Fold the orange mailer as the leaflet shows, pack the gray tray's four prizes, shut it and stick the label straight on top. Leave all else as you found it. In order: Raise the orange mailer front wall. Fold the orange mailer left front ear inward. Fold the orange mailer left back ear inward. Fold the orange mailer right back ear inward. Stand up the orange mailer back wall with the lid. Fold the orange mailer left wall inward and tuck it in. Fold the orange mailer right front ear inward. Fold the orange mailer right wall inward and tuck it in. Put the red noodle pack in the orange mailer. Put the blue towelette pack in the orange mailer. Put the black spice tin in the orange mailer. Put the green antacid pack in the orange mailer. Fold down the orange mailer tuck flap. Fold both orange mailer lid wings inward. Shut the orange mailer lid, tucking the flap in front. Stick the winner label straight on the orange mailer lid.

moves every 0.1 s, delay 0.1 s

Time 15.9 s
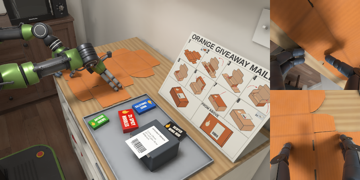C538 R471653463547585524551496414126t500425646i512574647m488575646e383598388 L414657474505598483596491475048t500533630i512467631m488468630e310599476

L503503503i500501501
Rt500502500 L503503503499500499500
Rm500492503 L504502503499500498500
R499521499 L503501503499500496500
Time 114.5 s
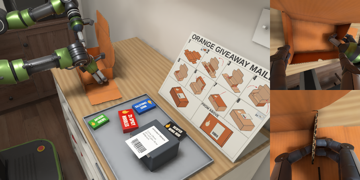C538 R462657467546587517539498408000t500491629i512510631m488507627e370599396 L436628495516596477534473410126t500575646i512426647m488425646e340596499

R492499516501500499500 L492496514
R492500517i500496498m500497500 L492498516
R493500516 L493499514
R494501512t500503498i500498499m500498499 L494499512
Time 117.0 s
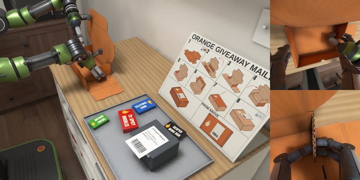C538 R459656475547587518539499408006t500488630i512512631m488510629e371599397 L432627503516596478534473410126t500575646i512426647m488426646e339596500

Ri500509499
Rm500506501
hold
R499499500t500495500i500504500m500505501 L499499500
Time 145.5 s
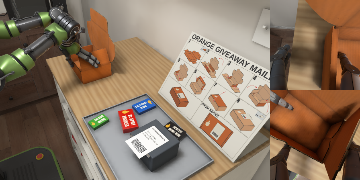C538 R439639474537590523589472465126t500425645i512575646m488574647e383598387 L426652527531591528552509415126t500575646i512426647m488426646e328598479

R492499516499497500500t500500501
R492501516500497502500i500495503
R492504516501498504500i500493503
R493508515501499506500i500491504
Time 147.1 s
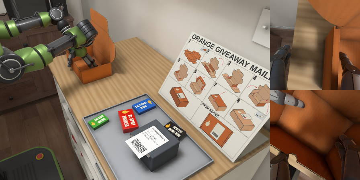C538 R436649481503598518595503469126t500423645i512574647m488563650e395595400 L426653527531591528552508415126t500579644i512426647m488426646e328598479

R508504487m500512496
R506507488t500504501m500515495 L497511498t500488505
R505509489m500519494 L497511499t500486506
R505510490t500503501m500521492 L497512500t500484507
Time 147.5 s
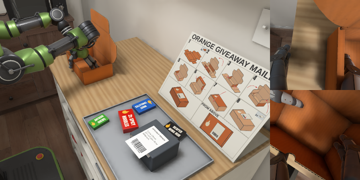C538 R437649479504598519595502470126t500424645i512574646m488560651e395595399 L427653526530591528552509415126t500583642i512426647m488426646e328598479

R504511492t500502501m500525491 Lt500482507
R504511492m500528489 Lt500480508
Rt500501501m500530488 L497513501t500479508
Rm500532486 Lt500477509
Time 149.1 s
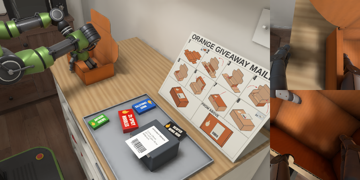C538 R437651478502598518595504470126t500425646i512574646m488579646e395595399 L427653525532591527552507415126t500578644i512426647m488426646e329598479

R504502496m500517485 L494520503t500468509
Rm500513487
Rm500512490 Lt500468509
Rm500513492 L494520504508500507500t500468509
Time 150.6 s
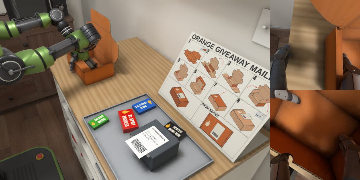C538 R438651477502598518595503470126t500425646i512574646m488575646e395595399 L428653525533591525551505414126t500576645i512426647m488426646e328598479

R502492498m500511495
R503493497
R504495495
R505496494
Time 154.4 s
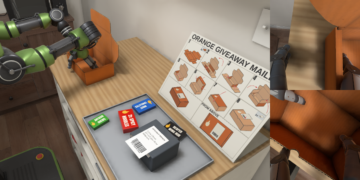C538 R436647478498598519596507472126t500425646i512574646m488584642e396595399 L428653525533591525551505414126t500576645i512426647m488426646e328598479

R502464501501507508500m500520484
R505466500501512509500m500515488 Lt500467508
R508469499500517510500m500512491
R510473499499520509500m500510493
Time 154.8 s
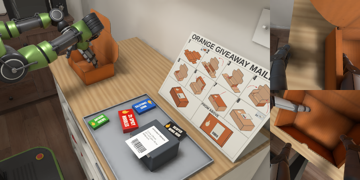C538 R436636479489597522592518466126t500425646i512574646m488587640e398594400 L428653525533591525551505414126t500576645i512426647m488426646e328598479

R511478499499522509500m500509494
R511484499499523507500m500500501
R510490501500523506500m500483510 Lt500468508
R509494501500523505500m500480511
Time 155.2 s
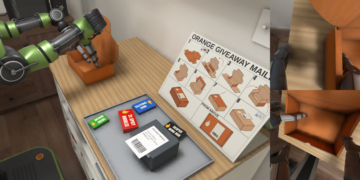C538 R439628478485596525578527444126t500425646i512574646m488593636e399594399 L428653525533591525551505414126t500576645i512426647m488426646e328598479

R508497501500522505500m500484508
R507501501500519504500m500492504
R506503501500515503500
R504505501500510502500 Lt500469508
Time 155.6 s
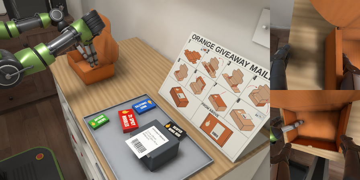C538 R442627478486595528560531426126t500425646i512574646m488575646e396595395 L428653525533591525551505414126t500576645i512426647m488426646e328598479

R502505502
hold
R500503502
R500502502
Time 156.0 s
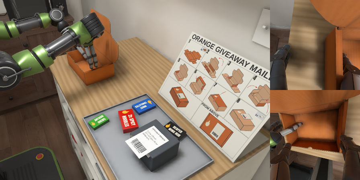C538 R443628478487595529555532423126t500425646i512574646m488574646e395596394 L428653525533591525551505414126t500576645i512426647m488426646e328598479

hold
Lt500469508
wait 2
Lt500470508
hold
R500501504
R500502505
hold
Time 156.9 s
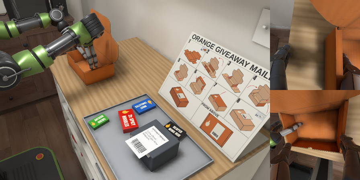C538 R443629478487595530555532423126t500425646i512574646m488574646e395596394 L428653525533591525551505414126t500576645i512426647m488426646e328598479

R500501503
hold
hold
R500497502 L494516504
R500492501 L494511504t500471508
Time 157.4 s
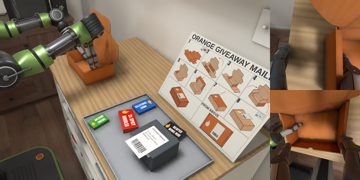C538 R443629479487595530555532423126t500425646i512574646m488574646e395596394 L428653525533591525551505414126t500576645i512426647m488426646e328598479

R501483498 L494500504
R502476493 L494488503t500471508
R504470483499501500500 L497472499507498506500
R507467472499501499500 L499457496505497504500t500487503
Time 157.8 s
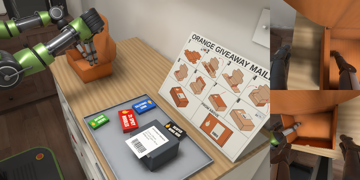C538 R444621477487595529555531422126t500425646i512574646m488574646e395596394 L426649526528591529552511415109t500552652i512426647m488426646e328599478

R513470459499503498500 L497445494503495502500t500513497
R520476452498506498500 L491444495500493501500t500518494i500504500m500505500
R528486449497510497500 L481452501496490499500t500510493i500512500m500512500
R535493449496512495500 L471461510493487497500m500512500
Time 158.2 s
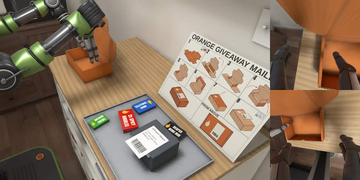C538 R449613464490595529551529419126t500425646i512574646m488574646e395596391 L425633525525591532557513418116t500562649i512429647m488430647e328599478

R539499450495514494500 L460470518490484496500t500495497i500510499m500511499
R540501450495515493500 L454474522489483495500t500491499i500510500m500511500
R540502450495516493500 L450477524488482495500t500489500i500511500m500512500
R540502449495516493500 L449478523488481495500t500488500i500512500m500512500
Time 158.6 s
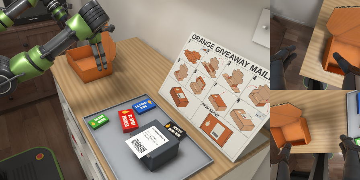C538 R462612446501597525539522411126t500425646i512574646m488574646e395597387 L411622531525593525571500430095t500556646i512443647m488445646e324599477

R541502449494516493500 L451479523489482495500t500495500i500511500m500505500
R541502450494516493500 L455481521490483496500t500496500i500504500m500505500
R542502450494516493500 L464485517492487497500t500499500i500499500m500501500
R541502450495516493500 L473490512494490498500t500492500i500504500m500507500
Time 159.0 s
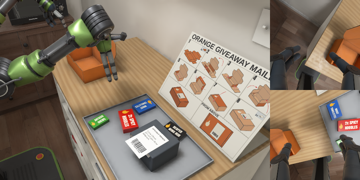C538 R477613428513598517522514404126t500425646i512574646m488574646e397597384 L395615538526595518584487447078t500548646i512453647m488453647e320599474

R542502450495516492500 L484495507496494499500t500498500i500503500m500502500
R541502450495516492500 Lt500492500i500508500m500507500
R541502450494516493500 Lt500502500i500501500m500499500
R541502450494516493500 Li500499500
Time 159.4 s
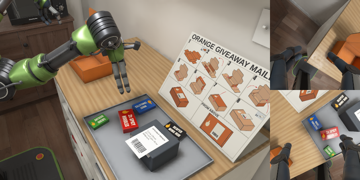C538 R492614411523597508504508400126t500425646i512574646m488574646e400596381 L390613541526595515587483454067t500542646i512458647m488458647e319599473

R539501453495515493500
R536501456495514493500
R529501465496511494500
R520501475497508496500
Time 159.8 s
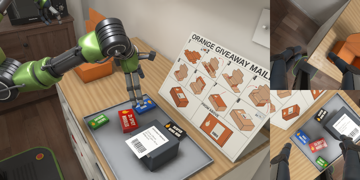C538 R506614394531595498487502401126t500425646i512574646m488574646e405594378 L390613541526595515587483454072t500545646i512456647m488456647e319599474

R511500486
hold
hold
hold
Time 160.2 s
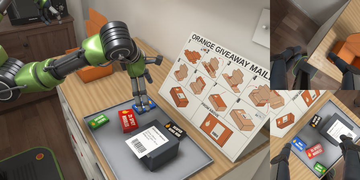C538 R510614389533594494482501402126t500425646i512574646m488574646e408594377 L390613541526595515587483454073t500545646i512456647m488456646e319599474

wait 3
R498499498
R497498497
hold
hold
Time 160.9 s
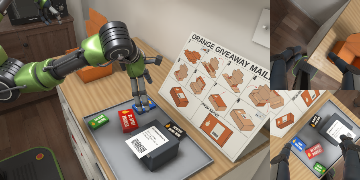C538 R509614389533594494482500402126t500425646i512574646m488574646e408594377 L390613541526595515587483454073t500545646i512456647m488456646e319599473

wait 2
Lt500502500i500498500m500497500
Lt500510502i500490502m500490502
Lt500518502i500480502m500480502
Lt500523500i500480500m500479500
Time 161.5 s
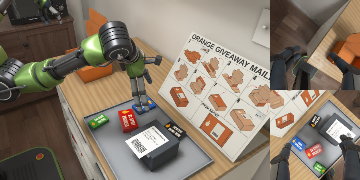C538 R509614389533594494482500402126t500425646i512574646m488574646e408594377 L390613541526595515587483454085t500551647i512450648m488450648e319599473

Li500480498m500480498
Lt500513498
hold
hold
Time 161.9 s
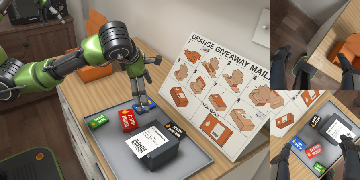C538 R509614389533594494482500402126t500425646i512574646m488574646e408594377 L390613541526595515587483454126t500573646i512427647m488427647e319599473

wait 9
R499500500500501500500i500499500m500499500
R498501501500503500500t500509499i500490500m500490500
R496503502501506501500t500512499i500488500m500488500
R493505503502510502500t500510499i500489500m500489500
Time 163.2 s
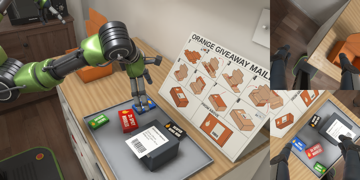C538 R509615389533594494480500402121t500430646i512568647m488568647e407594377 L390613541526595515587483454126t500576646i512426647m488426647e319599473

R491508504503514503500t500511500i500489500m500489500
R489510505503518503500t500512500i500489500m500488500
R487512506503520504500t500503500i500499500m500498500
R487512506503521504500t500507500i500496500m500496500
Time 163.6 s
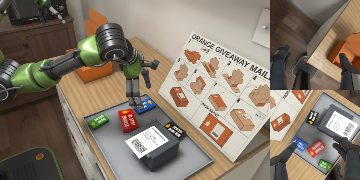C538 R506618390528596491463503407092t500444646i512554647m488554647e404595378 L390613541526595515587483454126t500576646i512426647m488426647e319599473

R487513506503521504500t500501500i500501500m500501500
R487513506503521504500t500504500i500496500m500496500
R487513506503521504500
R487513506504521504500t500503500i500499500m500498500 L499499499
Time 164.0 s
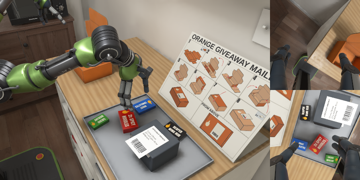C538 R501623393519598489438503422088t500448646i512553647m488552647e398596380 L390613541526595515587483454126t500576646i512426647m488426647e319599473

R487512506504521504500t500507500i500496500m500496500
R487513506504521505500t500501500i500499500m500499500
R487512506503521505500t500498500i500499500
R488512505503520504500
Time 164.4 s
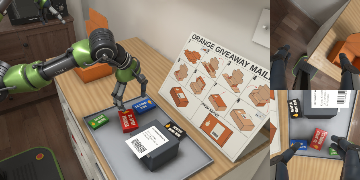C538 R498627395512599489422503438082t500451646i512551647m488550647e395597380 L390613541526595515587483454126t500576646i512426647m488426647e319599473

R488511505502518503500
R491509504502514503500
R494505502501509502500
R496502501501505501500
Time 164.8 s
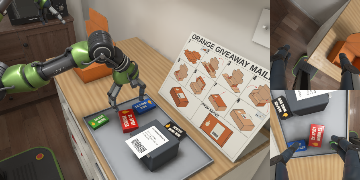C538 R494631396505599490411501455085t500448646i512551647m488550647e393598381 L390613541526595515587483454126t500576646i512426647m488426647e319599473

R497501500
R498500500500501500500
R499500500500501500500
hold
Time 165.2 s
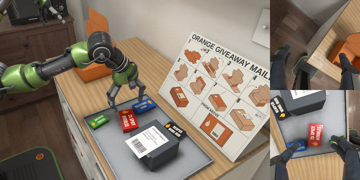C538 R493632397504599491409500458085t500448646i512551647m488550647e392598381 L390613541526595515587483454126t500576646i512426647m488426647e319599473

hold
hold
R500504499t500499500i500501500m500501500
R500510498500501500500
R500520498
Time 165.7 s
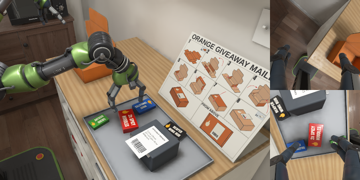C538 R494633397504599491409500459086t500448646i512551647m488551647e392598381 L390613541526595515587483454126t500576646i512426647m488426647e319599473

R500528498500502500500
R500533499
R499535499
R499531499500501500500
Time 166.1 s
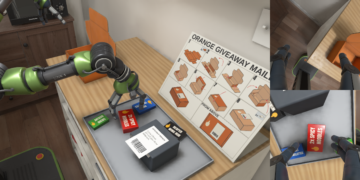C538 R494642396504599491408500460087t500447646i512551647m488551647e391598381 L390613541526595515587483454126t500576646i512426647m488426647e319599473

R499525499t500504500i500497500m500497500
R499517500t500502500i500499500m500498500
R499510500t500507500i500495500m500495500
R499505500t500501500i500499500m500499500
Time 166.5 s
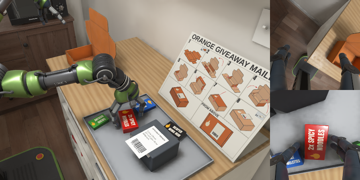C538 R494651396504599491408500461083t500450646i512550647m488549647e390598381 L390613541526595515587483454126t500576646i512426647m488426647e319599473

Rt500506500i500495500m500495500
Rt500499500i500499500m500499500
Rt500503500i500497500m500497500
Rt500505500i500496500m500495500
Rt500504500
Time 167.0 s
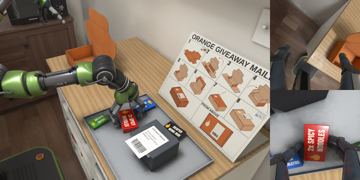C538 R494652396504599491408500461076t500453646i512547647m488546647e390598381 L390613541526595515587483454126t500576646i512426647m488426647e319599473

Rt500505500i500495500m500495500
Rt500505500i500495500m500495500
Rt500505500i500495500m500495500
Rt500505500i500495500m500495500
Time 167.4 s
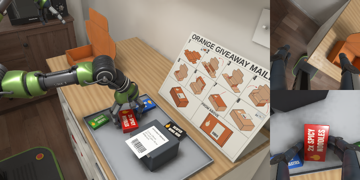C538 R494652396504599491408500461064t500459646i512541647m488540647e390598381 L390613541526595515587483454126t500576646i512426647m488426647e319599473

Rt500505500i500495500m500495500
Rt500505500i500495500m500495500
Rt500500499i500500499m500495500
Rt500502499i500498499m500498499
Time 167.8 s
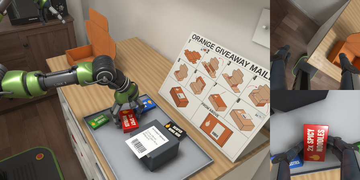C538 R494652396504599491408500461056t500463646i512538647m488535647e390598381 L390613541526595515587483454126t500576646i512426647m488426647e319599473

Rt500508498i500494499m500495499
Rt500514497i500491499m500492498
Rt500515497i500489499m500490498
Rm500489498
Rt500513498i500489499
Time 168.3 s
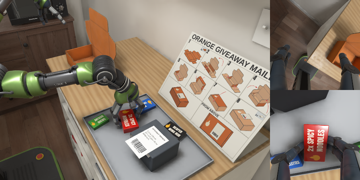C538 R494652396504599491408500461053t500465645i512537646m488534646e390598381 L390613541526595515587483454126t500576646i512426647m488426647e319599473

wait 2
R498494501
R497488503500499500500
R492481511500496500500
R487475520500493500500
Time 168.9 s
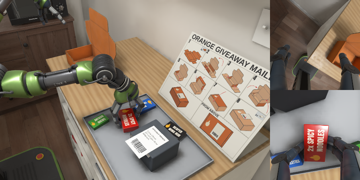C538 R493649397504599491408500460053t500465645i512537647m488534646e390598381 L390613541526595515587483454126t500576646i512426647m488426647e319599473

R481472533500490500500
R476472542500488500500
R471475549501486500500
R469478552501485500500
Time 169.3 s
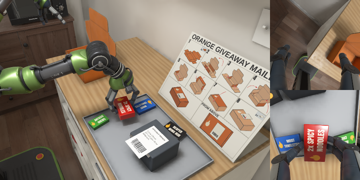C538 R488641407505599491413500451053t500465645i512537647m488534646e387598381 L390613541526595515587483454126t500576646i512426647m488426647e319599473

R469481553501485500500
R469483554500485500500
R468484554500485501500
R468485554500485501500
